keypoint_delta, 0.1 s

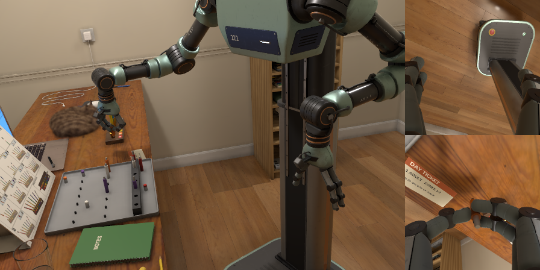R -415 565 1416, -8 97 24, -92 -16 36, 0, tips 0 -9 129, 12 7 130, -12 8 130. L 258 588 893, 0 100 0, -55 0 84, 126, tips 0 75 145, 12 -74 147, -12 -74 147. Base. Camera 1429, -4 40 92, 100 9 0

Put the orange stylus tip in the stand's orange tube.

R484502547497497513496497509t500503498i500498499m500497499 L500500500 B500500500
